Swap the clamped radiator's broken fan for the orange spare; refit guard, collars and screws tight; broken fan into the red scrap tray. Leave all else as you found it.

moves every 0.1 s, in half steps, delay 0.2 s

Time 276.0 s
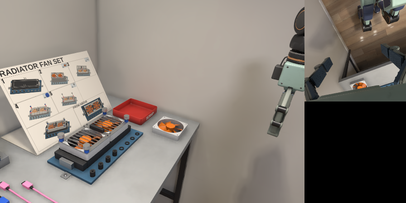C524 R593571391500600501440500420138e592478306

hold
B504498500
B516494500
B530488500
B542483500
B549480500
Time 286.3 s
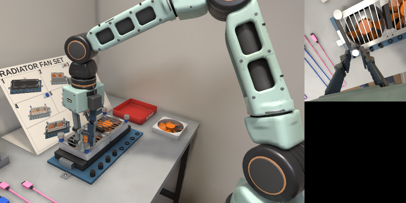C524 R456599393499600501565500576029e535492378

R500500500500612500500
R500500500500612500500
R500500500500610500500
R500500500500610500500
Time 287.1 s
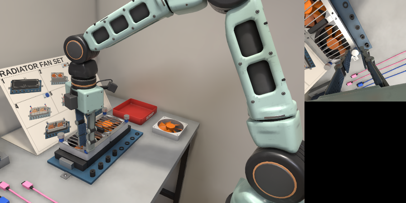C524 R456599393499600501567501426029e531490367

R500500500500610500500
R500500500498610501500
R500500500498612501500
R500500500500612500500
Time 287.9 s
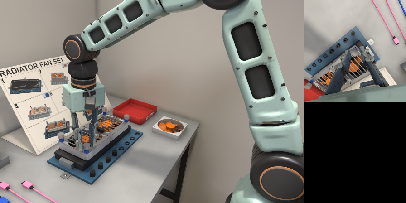C524 R456599393499600500418500443029e527489359

R500500500500610500500
R500500500500612500500
R500500500500612500500
R500500500500612500500
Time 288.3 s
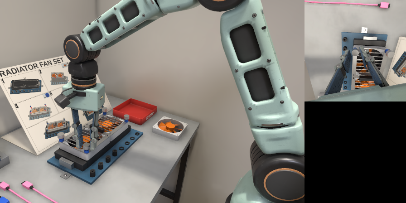C524 R456599393499600500403499525029e525489356

R500500500500610500500
R500500500500610500500
R502500499500610500500
R500500500500612500500
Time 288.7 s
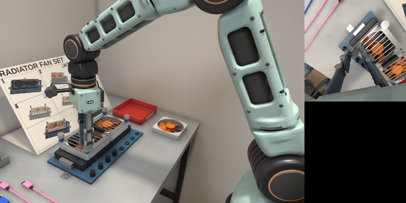C524 R456599393499600500455499589029e523490351

R500500500500604500500
R500500500500564500500
hold
hold
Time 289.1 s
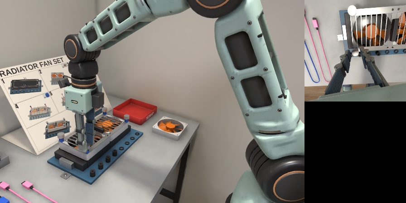C524 R456599393499600500535500594029e521490347

hold
R498500501500492500483
R498500501500478500500
R500502500500442500500
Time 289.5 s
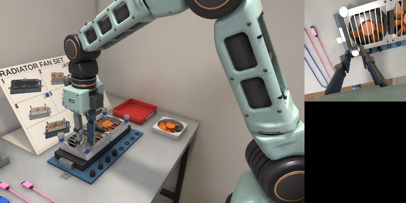C524 R456599393499600500544500590029e521491347

R500500500500406500500
R500500500500392500500
R500500500500388500500
R500500500500390500492
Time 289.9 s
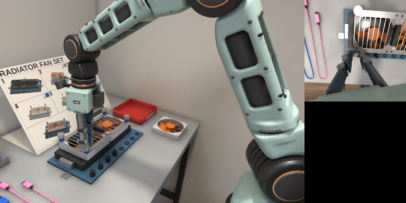C524 R456599393500600500504500600020e522490349

R500500500500388500500
R500500500500390500500
R500500500500390500500
R500500500500388500500
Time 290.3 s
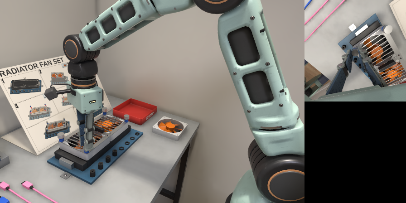C524 R456599393500600501427499568019e524490353

R500500500500390500500
R500500500500388500500
R500500500500388500500
R500500500500390500500
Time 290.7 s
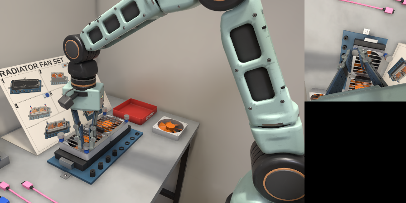C524 R456599393500600501401500490019e526489357

R500500500500390500500
R500500500500388500500
R500500500500388500500
R500500500500388500500
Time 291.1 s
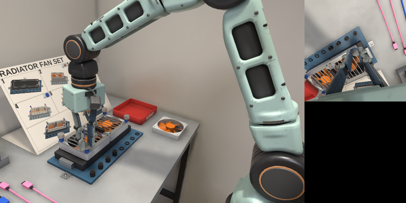C524 R456599393499600501442500419019e528489361

R500500500500390500500
R500500500502388499500
R500500500502386499500
R500500500500388500500
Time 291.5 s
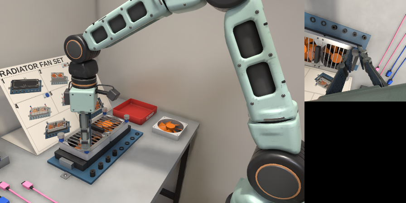C524 R456599393499600500522501402019e530489365

R500500500500390500500
R500500500500388500500
R500500500500390500500
R499500498500390500500
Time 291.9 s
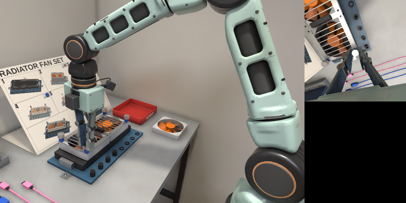C524 R456599393500600501588501453019e531490369

R499500498500388500500
R500500500500388500500
R500500500500388500500
R500500500500388500500
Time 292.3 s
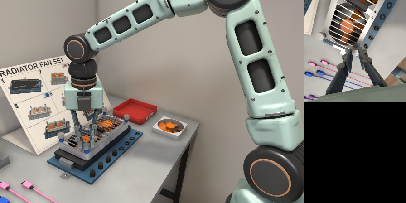C524 R456599393500600501593500536019e533491374

R500500500500398500500
R500500500500434500500
hold
hold
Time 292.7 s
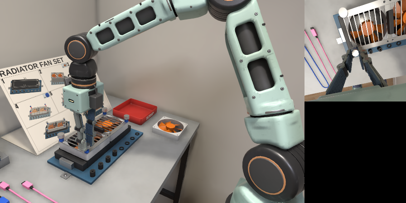C524 R456599393499600501537499593019e535493380

hold
R500500500500508500510
R500500500500522500500
R500500500500558500500
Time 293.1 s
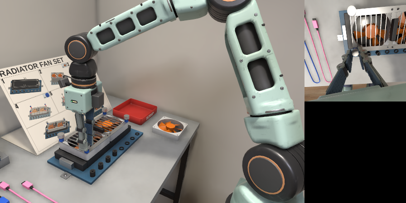C524 R456599393499600501528499596019e536493381

R499500498500592500500
R500500500500610500500
R500500500500612500500
R500500500500612500500
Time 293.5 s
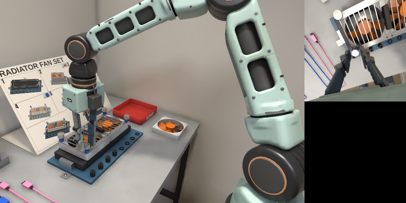C524 R456599393499600501565500576029e535492377

R500500500500612500500
R500500500500612500500
R500500500500612500500
R500498500500610500500
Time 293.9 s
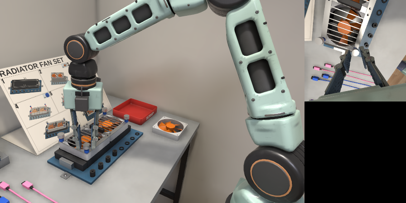C524 R456599393499600501600501502029e533490372

R500498500500610500500
R500500500500612500500
R500502500500610500500
R500500500500612500500
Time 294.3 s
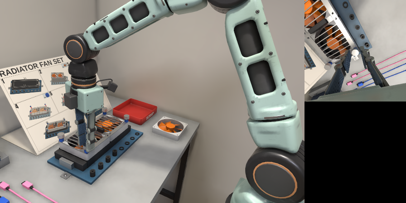C524 R456599393499600501567501425029e531490367

R500500500500612500500
R500500500500612500500
R500500500498612501500
R500500500498612501500
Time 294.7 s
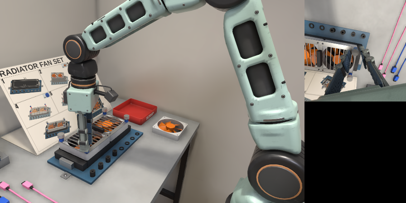C524 R456599393500600501488501401029e529489363

R500500500500612500500
R500500500500610500500
R500500500500612500500
R500500500500610500500
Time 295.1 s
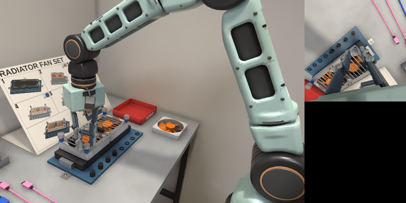C524 R456599393499600500417500444029e527489359

R500500500500612500500
R502500499500612500500
R502500499500612500500
R500500500500612500500
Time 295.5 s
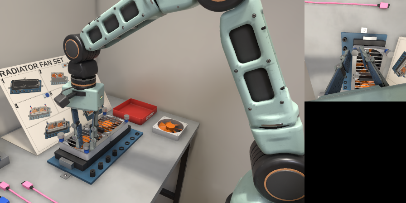C524 R456599393499600500403499525029e525489355

R500500500500612500500
R500500500500612500500e493502488
R500500500500610500500
R501500502500612500500
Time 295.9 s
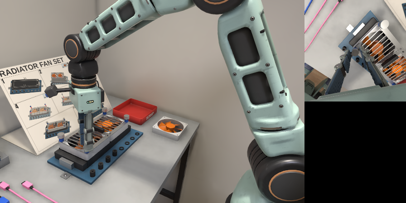C524 R456599393499600500456499590029e523490351

R500500500500604500500
R500500500500564500500
R500500500500522500500
hold
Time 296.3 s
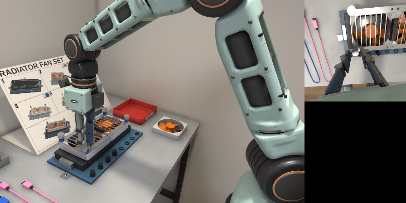C524 R456599393499600500536500593029e521490348

hold
R500502500500492500483
R500502500500478500500
R500500500500442500500
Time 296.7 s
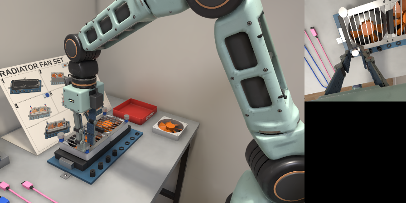C524 R456599393499600500545500589029e521490347

R500498500500406500500
R500498500502390499500
R500498500500388500500
R500498500500388500492
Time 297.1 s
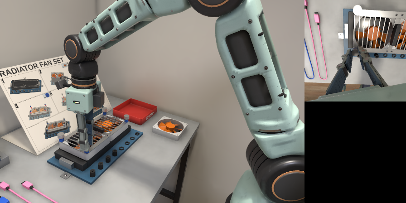C524 R456599393500600500505500600020e522490349

R500498500500388500500
R500498500500390500500
R500498500500388500500
R500498500500388500500
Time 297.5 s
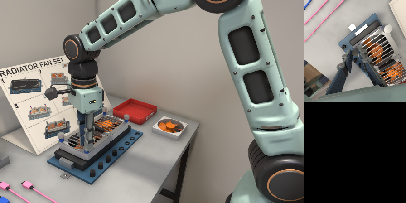C524 R456599393500600501428499569019e524489353

R499498498500386500500
R499498498500388500500
R500498500500388500500
R500498500500388500500
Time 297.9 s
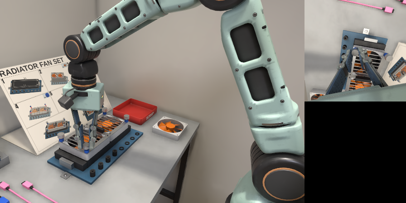C524 R456599393499600501400499491019e526489357

R500498500500388500500
R500498500500388500500
R500498500502388499500
R500498500502388499500
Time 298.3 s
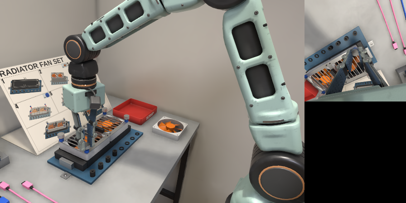C524 R456599393499600501442500419019e528489361

R500498500502388499500
R500498500500388500500
R500498500500388500500
R500498500502388499500
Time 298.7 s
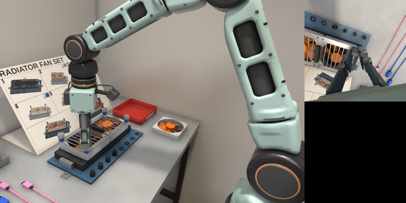C524 R456599393499600501523501403019e530489365

R500498500502390499500
R500498500500388500500
R500498500500386500500
R500498500500388500500
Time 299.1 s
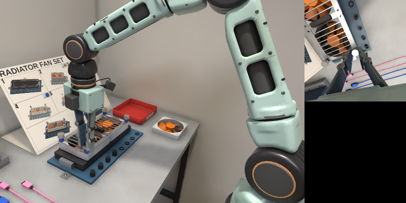C524 R456599393500600501588501453019e532490369

R500498500500390500500
R500498500500388500500
R500498500500388500500
R500498500500388500500
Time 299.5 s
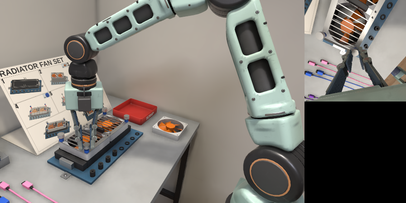C524 R456599393499600501593500537019e534491374

R500500500500396500500e509514535
R498498501500436500500
R498498501500476500500
hold
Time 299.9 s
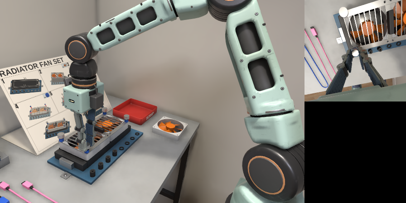C524 R456599393499600501536499593019e536493381

hold
R499498498500510500510
R500498500500524500500
R500500500500558500500
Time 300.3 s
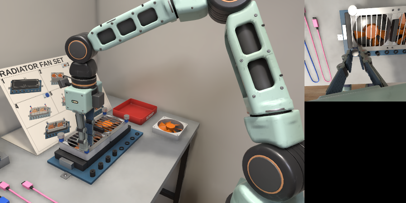C524 R456599393499600501526499597019e536494382

R500502500500594500500
R499500498500610500500
R500500500500612500500
R501500502500612500500
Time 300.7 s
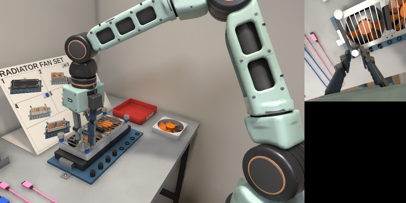C524 R456599393499600501564500577029e535492379

R500500500500612500500
R500498500500610500500
R500500500500610500500
R500500500500612500500
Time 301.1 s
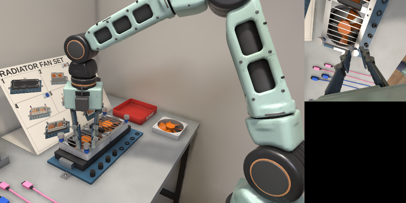C524 R456599393499600501600501502029e533491373

R500500500500612500500
R500500500500612500500
R500500500500610500500
R500500500500610500500
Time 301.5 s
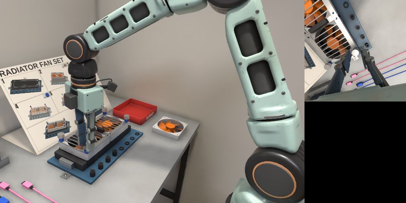C524 R456599393499600501568501426029e531490368

R500500500500610500500
R500500500500612500500
R500500500500612500500
R502500499500612500500
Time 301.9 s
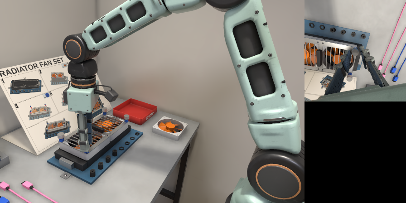C524 R456599393500600501489501401029e529489364

R502500499501610502500
R500500500501610502500
R500500500498610501500
R498500501498612501500
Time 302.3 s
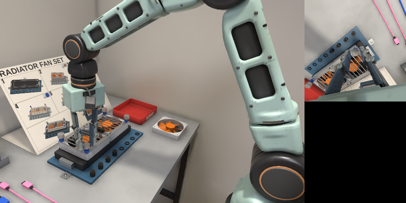C524 R456599393499600501418500443029e527489360

R500500500500612500500
R500500500500612500500
R500500500500612500500
R500500500500610500500
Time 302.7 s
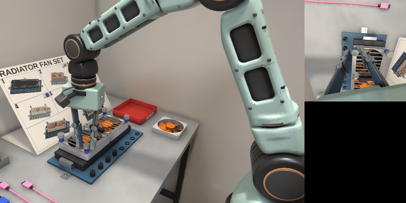C524 R456599393499600501403499524029e526489356

R500500500500612500500
R502500499500612500500e493502488
R500500500500612500500
R500500500500610500500
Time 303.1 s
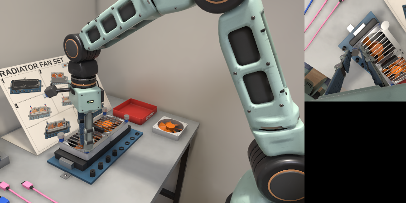C524 R456598393499600500454499589029e524489352

R500500500500602500500
R500500500500564500500
R500500500500522500500
hold
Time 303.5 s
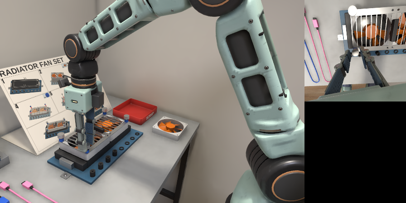C524 R456598393499600501535500594029e522490348

hold
R500500500500492500482
R500500500500478500500
R500500500500442500500
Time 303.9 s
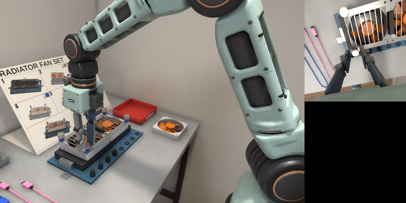C524 R456598393499600500544500590030e521490348

R500500500500406500500
R500500500500390500500
R500500500500388500500
R500500500500388500500
